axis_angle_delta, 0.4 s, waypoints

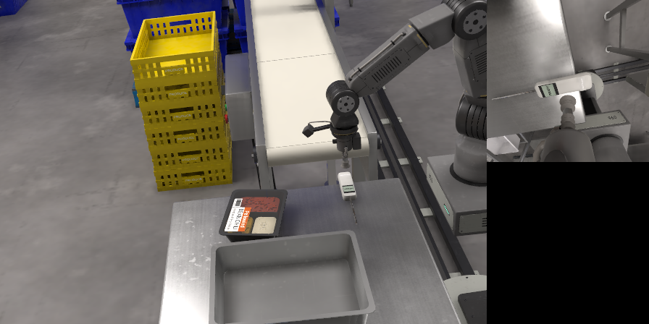R 448 89 947, 0 0 -100, 0 -100 0, 40. Base. Camera 642 1571 1869, 4 -86 -51, -99 2 -12

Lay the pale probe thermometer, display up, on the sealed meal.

position: -0.1 0.3 -4.2; rotation: -0.11 -0.67 -0.74 0.1; gripper: 0.0
base: 0.0 0.0 0.0
